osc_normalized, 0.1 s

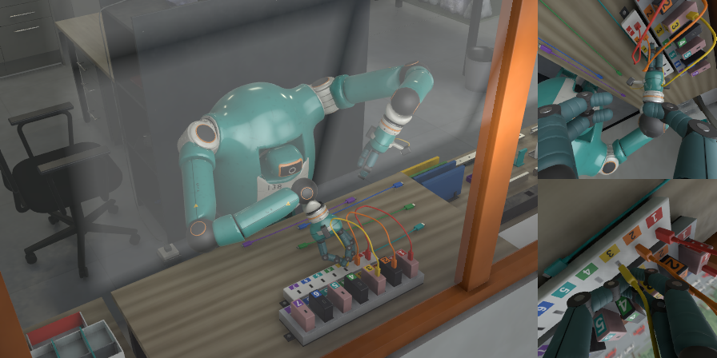R 512 -47 70, 48 25 -84, 39 80 46, 0, tips 0 -5 141, 12 11 145, -12 -7 141. L 447 51 294, -23 -38 -90, 70 -71 12, 36, tips 0 28 130, 12 -26 131, -12 -26 131. Base. Camera 1536 -898 1233, -71 43 -55, 54 84 -4

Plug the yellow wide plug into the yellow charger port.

[0.002, -0.001, -0.011, -0.006, 0.007, -0.017, 1.00, 0.000, 0.000, 0.000, 0.000, 0.000, 0.000, 0.000, 0.000, 0.000, 0.000, 0.000, 0.000, 0.000, 0.000, 0.000, 0.42, 0.000, 0.000, 0.000, 0.000, 0.000, 0.000, 0.000, 0.000, 0.000, 0.000, 0.000, 0.000]
